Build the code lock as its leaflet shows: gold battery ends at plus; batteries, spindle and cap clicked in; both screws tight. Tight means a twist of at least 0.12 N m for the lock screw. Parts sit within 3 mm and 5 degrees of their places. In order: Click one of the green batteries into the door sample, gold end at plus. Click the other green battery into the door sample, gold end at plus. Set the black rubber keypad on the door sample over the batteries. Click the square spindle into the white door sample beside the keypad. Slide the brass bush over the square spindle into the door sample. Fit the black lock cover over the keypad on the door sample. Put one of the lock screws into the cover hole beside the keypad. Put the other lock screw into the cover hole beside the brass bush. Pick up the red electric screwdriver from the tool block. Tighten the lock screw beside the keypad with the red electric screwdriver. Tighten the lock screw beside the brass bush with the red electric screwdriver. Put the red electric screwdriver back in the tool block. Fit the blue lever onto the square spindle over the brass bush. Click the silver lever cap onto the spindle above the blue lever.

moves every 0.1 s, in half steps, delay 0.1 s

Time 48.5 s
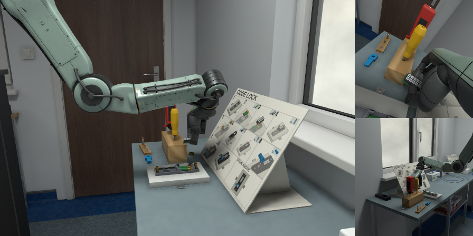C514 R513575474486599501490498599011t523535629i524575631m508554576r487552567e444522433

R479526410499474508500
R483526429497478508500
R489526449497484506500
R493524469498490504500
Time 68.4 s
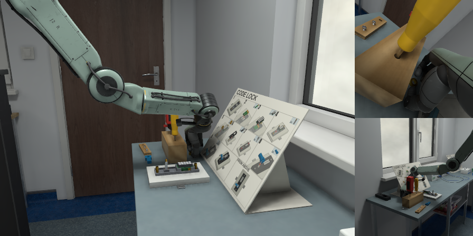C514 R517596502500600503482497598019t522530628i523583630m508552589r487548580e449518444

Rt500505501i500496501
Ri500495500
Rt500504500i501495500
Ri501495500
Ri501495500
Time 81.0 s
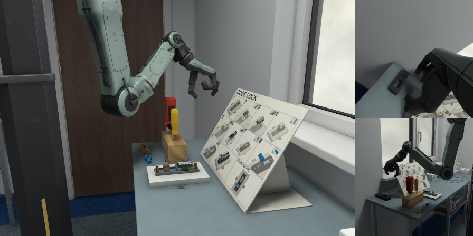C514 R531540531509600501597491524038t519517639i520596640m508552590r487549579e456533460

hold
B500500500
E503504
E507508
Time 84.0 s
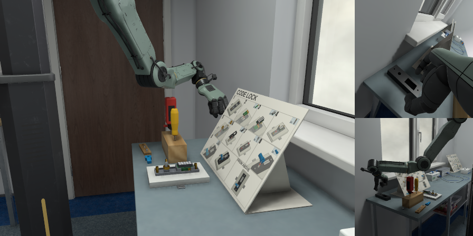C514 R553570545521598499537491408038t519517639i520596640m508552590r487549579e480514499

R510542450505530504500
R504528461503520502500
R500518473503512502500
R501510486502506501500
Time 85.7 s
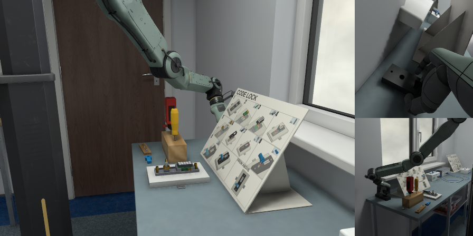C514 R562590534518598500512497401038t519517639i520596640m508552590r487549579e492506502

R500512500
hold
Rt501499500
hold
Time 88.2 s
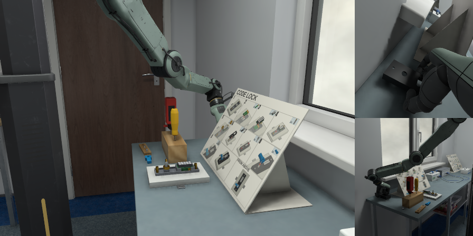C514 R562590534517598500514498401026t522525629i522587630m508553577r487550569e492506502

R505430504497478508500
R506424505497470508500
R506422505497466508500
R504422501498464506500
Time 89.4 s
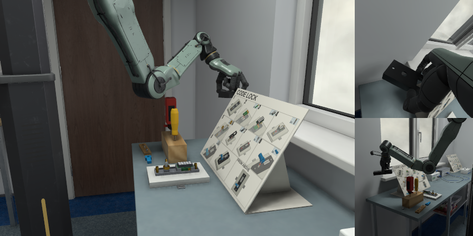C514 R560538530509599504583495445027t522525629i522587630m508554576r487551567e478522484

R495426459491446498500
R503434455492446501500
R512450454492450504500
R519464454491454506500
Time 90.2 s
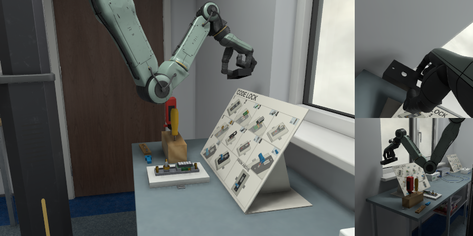C514 R563518512503600499599497511027t522525629i522587630m508554576r487551567e483524472

R506498492499494502500
R501500498499498502500
R500500500
hold
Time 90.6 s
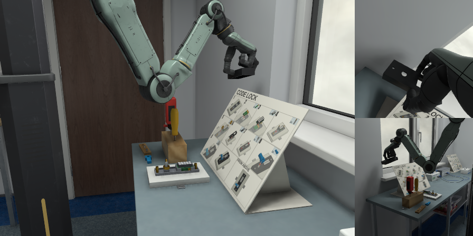C514 R564518511501600499599499515027t522525629i522587630m508554576r487551567e485524471

hold
B497500500
B490500500
B481500500
B471500500
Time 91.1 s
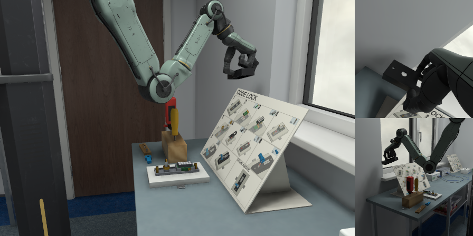C514 R563518510501600499599500515027t522525629i522587630m508554576r487551567e484524470

B462500500
B455500501
B449500501
B444500500
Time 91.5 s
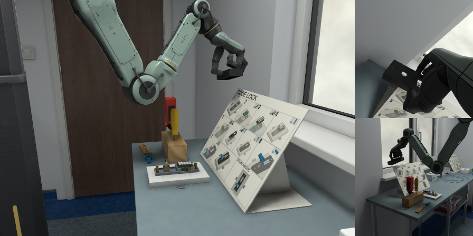C514 R549518502501600499599500515027t522525629i522587630m508554576r487551567e470524463

B441500500
B441500500
B441500500
B444500500
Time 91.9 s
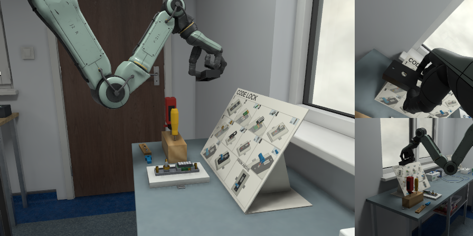C514 R526518490501600499599499515027t522525629i522587630m508554576r487551567e448524450

B448500500
B453500500
B459500500
B468500500
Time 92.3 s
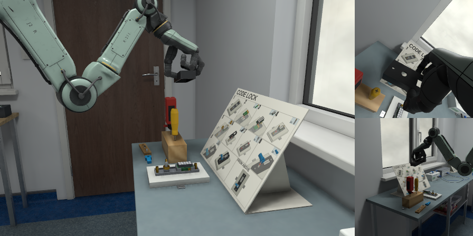C514 R506518478501600499599499515027t522525629i522587630m508554576r487551567e427524439

B477500500
B486500500
hold
hold
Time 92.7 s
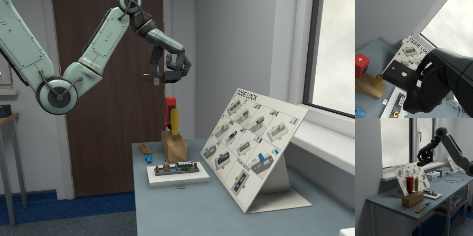C514 R496517473501600499599499515027t522525629i522587630m508554576r487551567e417524434

R504508498500494500500 B500500500
R502514494500488497500
R501524486501478496500
R503536480502468494500
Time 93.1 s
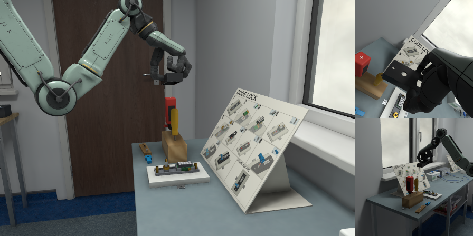C514 R497519473502600499598499520027t522525629i522587630m508554576r487551567e416525432

R508552476502456497500
R509564474501446498500
R510570473500442500500
R509572472502442501500
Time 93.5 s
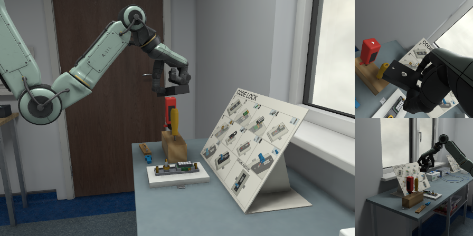C514 R498530468504600500587496550027t522525629i522587630m508554576r487551567e410528423

R507572473500442503500
R509572474498442506500
R510572473498442509500
R510570473500442510500
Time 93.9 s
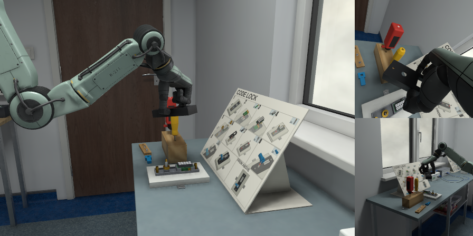C514 R500546462501600501556499583027t522525629i522587630m508554576r487551567e411529417

R507566473502442511500
R506564475500444513500
R505560476500448513500
R504556478500452513500
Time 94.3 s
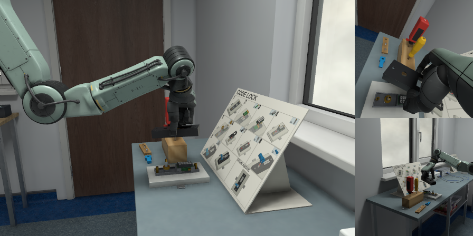C514 R501561456492600500516501599027t522525629i522587630m508554576r487551567e423524415

R501550481502460511500
R501544486501470508500
R499534492499484504500
R500522497500494500500
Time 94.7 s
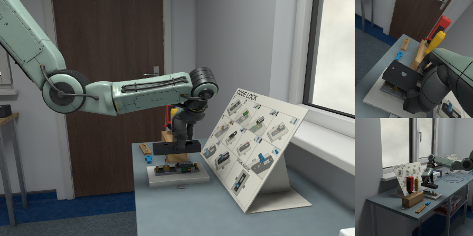C514 R501573452484599498485500599027t522525629i522587630m508554576r487551567e434518415

R500512500
hold
hold
hold
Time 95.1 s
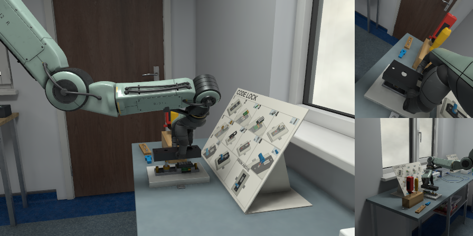C514 R501576451484599498482499598027t522525629i522587630m508554576r487551567e435517415

R500502500
R500506500499502502500
R498508499
R498510499
R500512500
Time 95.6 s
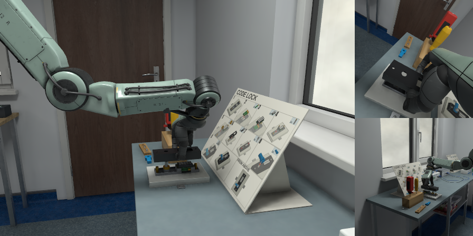C514 R501577451483599497483500599027t522525629i522587630m508554576r487551567e435517415

R500512500
R500510500
R500510500
R500510500
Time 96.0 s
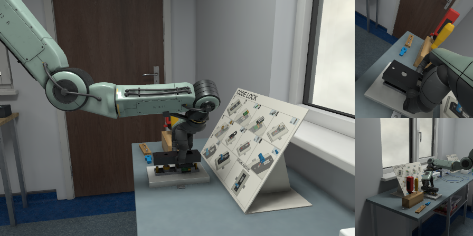C514 R501580451483599497483500599027t522525629i522587630m508554576r487551567e436517415

R500510500
R500512500
R500512500
R498510499
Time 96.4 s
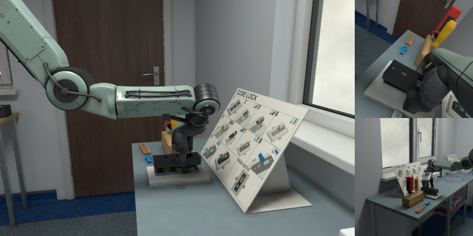C514 R501583451483599497483500599027t522525629i522587630m508554576r487551567e436517415

R500510500
R500512500
R500510500
R500510500
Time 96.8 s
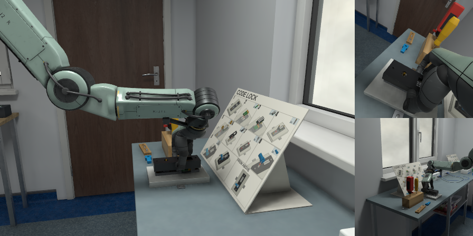C514 R501585451483599497483500599027t522525629i522587630m508554576r487551567e436517415

R500510500
R500510500
R500510500
R500510500
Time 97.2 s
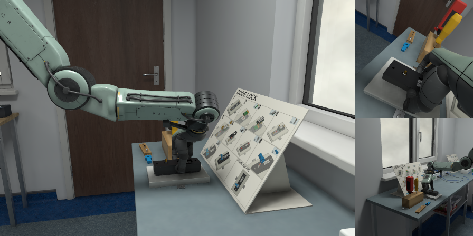C514 R501587451483599497483500599027t522525629i522587630m508554576r487551567e437516415

hold
hold
R499500502t501513496i502488497r500501500
Rt501506498i501494499
Rt500499500i500499500r500499500
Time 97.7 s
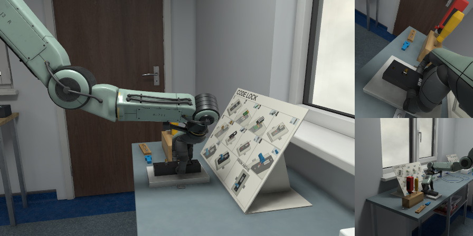C514 R501589451483599497483500599027t522525629i522587630m508554576r487551567e437516415

R498500499i500501500r500499500
Rt500499500
Rt500499500i500501500
R500500500t499498501i499501501
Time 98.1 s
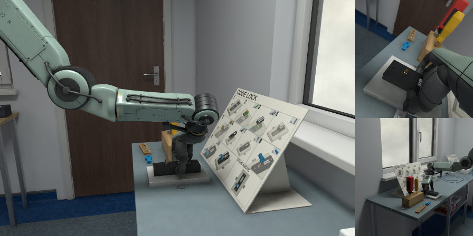C514 R501589451483599497483500599029t522523629i522589631m508554576r487551567e437516415

Rt500494507i498504507m500499502r500500502
Rt499494507i498506508m500499507r500499506
Rt498498504i499504505r500499506
Rt498500502i500501501m500500507r500499507
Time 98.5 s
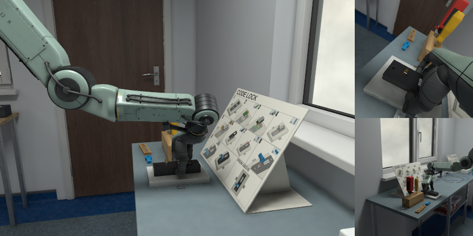C514 R501589451483599497483500599036t521518635i520594637m508553579r487550569e437516415

R500494500t499501500m500500507r500499506
R500488500r500499506
R500480500m500500504
R500472500
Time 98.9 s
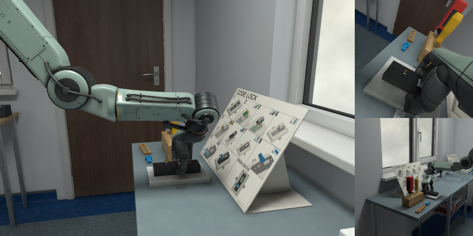C514 R501588451483599497483500599036t520518636i520595638m508552588r487549578e436517415

R500472500
R500480500
hold
hold
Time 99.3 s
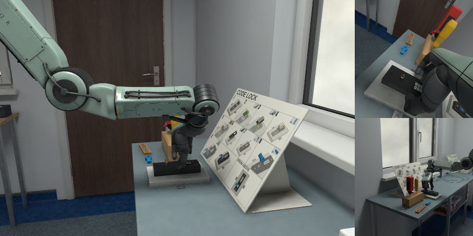C514 R501582451483599497483500599036t520518636i520595638m508552589r487548580e435517415

R502494504500504497500t501501499i500499499
R504488511499510494500t502504493i501496493
R503482520503518490500t502507493i502493493
R501476526503526485500t502510495i502491495
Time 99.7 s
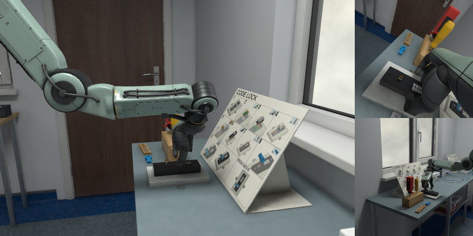C514 R501581452485599497486501599034t521520634i521593636m508552589r487548580e434518415

R496472532504534481500t501510498i502490498
R491472536505542479500i501490499
R481474536509546482500i501490500
R474478535511550481500t500503500i500495500
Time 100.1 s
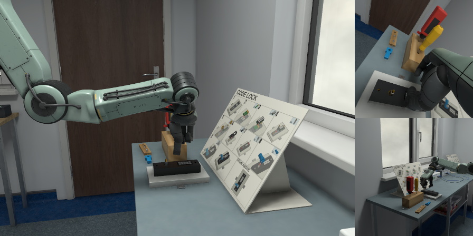C514 R502575459499600502512498599017t522531629i523581630m508552589r487548580e419526415

R466484532513554482500t500506500i501495500
R463488530513554485500t500501500i500499500
R461492529513552490500t500501498i501494498m500500498r500500498
R461498526515552493500t500499500i500499500m499500500r500500501
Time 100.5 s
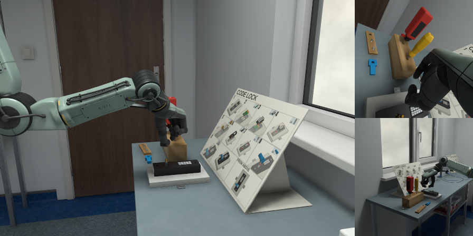C514 R496571467513599508548486586008t522536629i524574630m508552589r487548580e395533414

R465502524515548496500t500503500m500500501r500500501
R469504522511542498500t500504501r500500501
R472504521510538500500t500502499i500498499m500500501
R473506520510538503500t500506497i501493497m500500497r500500497
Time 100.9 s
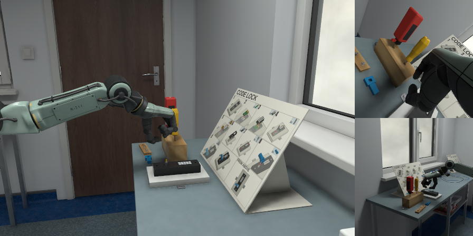C514 R488571472520597512575477562006t522537629i524573630m508552590r487548580e379534410

R475506521511536506500t500501500i500500501m499500500r499500500
R476506522510536507500t500502500i500499500m500500499r500500499
R477508525507536508500t500499502i499504502m500500502r500500501
R477512528504538511500t500499501m500500501
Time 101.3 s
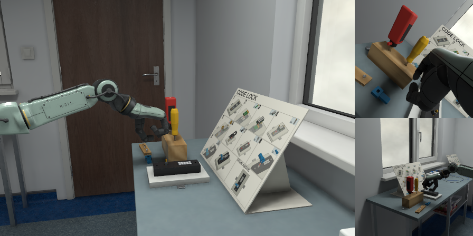C514 R483572477520597513590476537002t522540628i524571630m508552589r486548579e375534407

R477512531503540512500r500500501
R474514538501544516500
R471520546498548516500
R472522549495546516500
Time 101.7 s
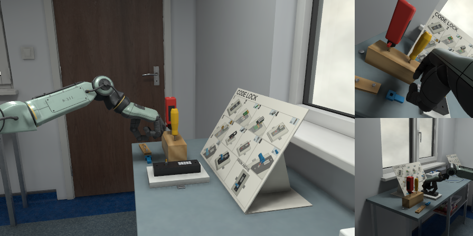C514 R477575484515598510599484507004t522540629i524573631m508552590r487548580e380534410

R473524547493542517500
R476522542491536516500
R482520534492526511500
R488514523494516508500
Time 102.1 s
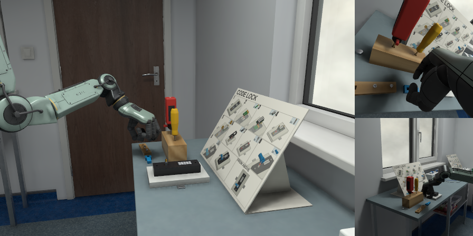C514 R471580494506600502597495475004t522540629i524573631m508552590r487548580e389533424

R490508513495510506500
hold
hold
hold
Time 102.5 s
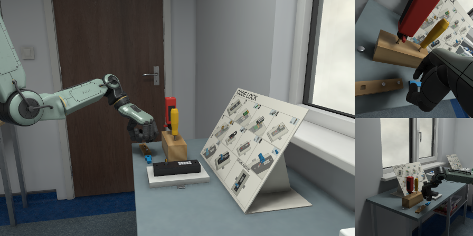C514 R468582497502600498594497467004t522540629i524573631m508552590r487548580e392531431

R502504504
R504512511
R507522518
R508530523503500500500
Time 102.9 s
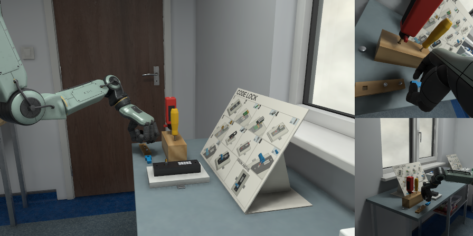C514 R469584498502600498594498467004t522540629i524573631m508552590r487548580e393531431

R507532520
R505530516
R504522508500498500500
R500514503
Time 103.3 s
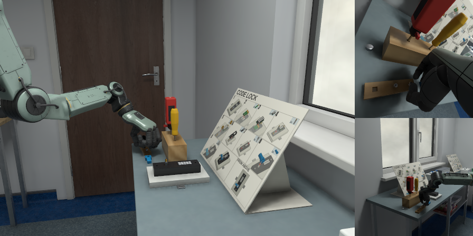C514 R471590503502600499594498467004t522540629i524573631m508552590r487548580e395530435

hold
hold
hold
Rt500504500i501496500
Rt500506500i501495500
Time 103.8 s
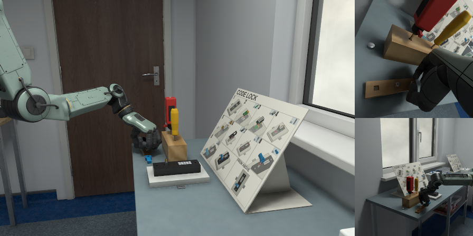C514 R471592503502600499595498468004t522540629i524573631m508552590r487548580e395530435

Ri501495500
Rt500504500i500495500
Rt500503500i500495500
Rt500498500i500499500
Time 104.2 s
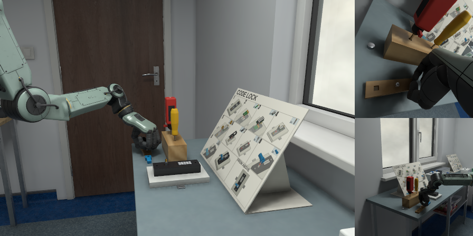C514 R471592503502600500595498468000t522545629i525567631m508552590r487548580e395530435

Rt500501498i500498498m500500498r500500499
Rm500500496r500500497
Rt500503499i500497499r500500496
Rm500500496
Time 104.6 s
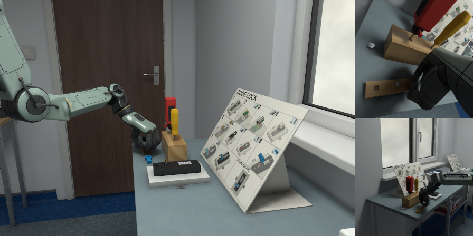C514 R471592503502600500595498468000t522544628i525566631m508552588r487549579e395530435

Rm500500497r500501497
R500496500m500500497
R500486500
R503476492
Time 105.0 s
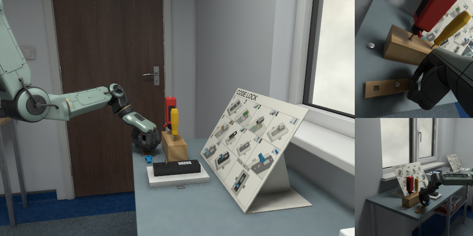C514 R471591503502600500595498468000t522545629i525566631m508552583r487549574e395530435

R508472479502502497500
R518468459502502494500
R530466435503500492500
R545464416504500491500
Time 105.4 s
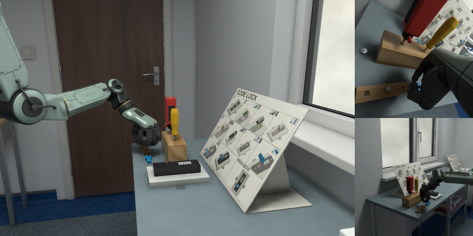C514 R473585498504600501594496467000t522545629i525566631m508552583r487550574e393531431

R556466404504502491500
R569470404
R581476408
R590486415
